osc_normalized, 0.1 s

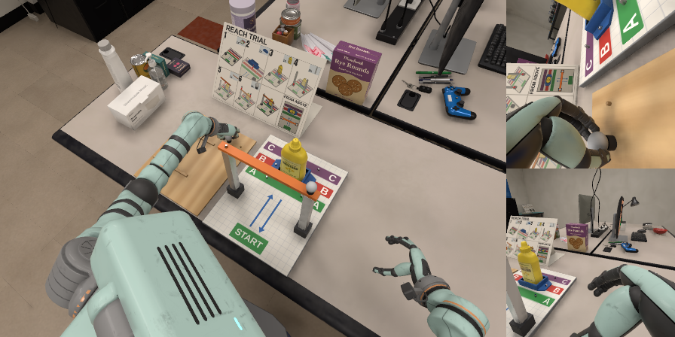R 406 -260 234, 7 69 -72, 99 -10 0, 68, tips 13 -1 104, 18 79 105, 4 80 106. L 666 332 37, 29 23 -93, -62 78 0, 21, tips 13 -21 105, 18 -55 105, 3 -54 105. Base. Camera 97 -126 975, 44 28 -85, 46 -89 -6

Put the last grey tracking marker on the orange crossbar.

[0.000, 0.000, 0.000, 0.000, 0.000, 0.000, -0.70, 0.000, 0.000, 0.000, 0.000, 0.000, 0.000, 0.000, 0.000, 0.000, -0.001, 0.002, 0.004, 0.000, 0.000, 0.000, 0.87, 0.000, 0.000, 0.000, 0.000, 0.000, 0.000, 0.000, 0.008, -0.006, 0.000, 0.000, 0.000]
